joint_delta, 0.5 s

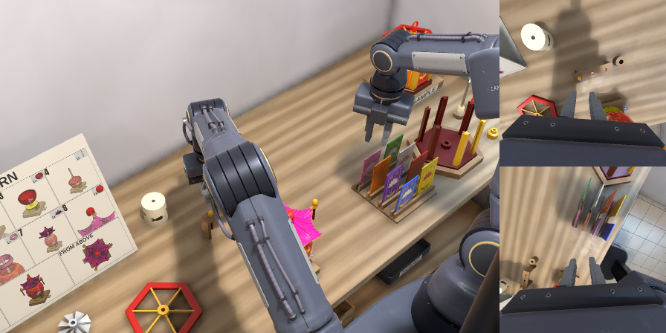R joints -14 9 -16 105 -20 65 70, 404 -275 251, 2 -1 -100, -89 -45 -1, 24. L joints -23 56 -6 66 -15 67 4, 574 37 148, -1 0 -100, -39 -92 0, 24. Torso joints 531. Base. Camera -161 541 1160, 53 -44 -72, -64 -77 -1

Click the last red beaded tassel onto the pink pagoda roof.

L530550515472484471420500 B500500500
